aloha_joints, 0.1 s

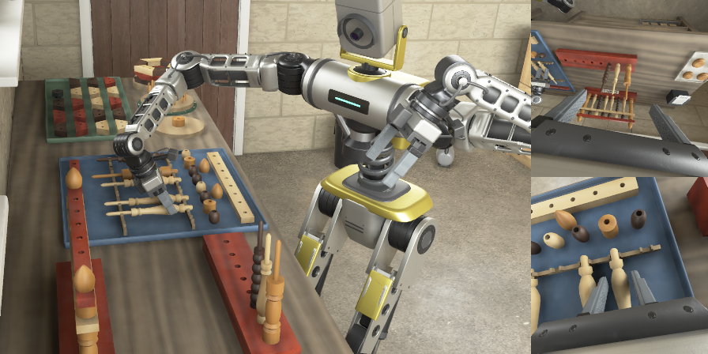R joints 78 67 -106 84 110 -84 42, 338 -375 39, -43 25 -87, 50 87 0, 41. L joints -16 100 52 122 116 -81 4, 367 274 395, 41 -34 -85, 64 77 0, 110. Torso joints 395. Base. Camera 1392 913 918, -67 -61 -43, -69 72 6
[-0.286, 1.748, 0.901, 2.125, 2.033, -1.415, 0.062, 1.00, 1.358, 1.167, -1.856, 1.467, 1.916, -1.460, 0.727, 0.38, 0.395, 0.000, 0.000, 0.000]

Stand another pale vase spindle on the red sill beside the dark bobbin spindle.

[-0.287, 1.747, 0.900, 2.125, 2.032, -1.414, 0.061, 1.00, 1.329, 1.149, -1.858, 1.442, 1.915, -1.433, 0.712, 0.38, 0.395, 0.000, 0.000, 0.000]
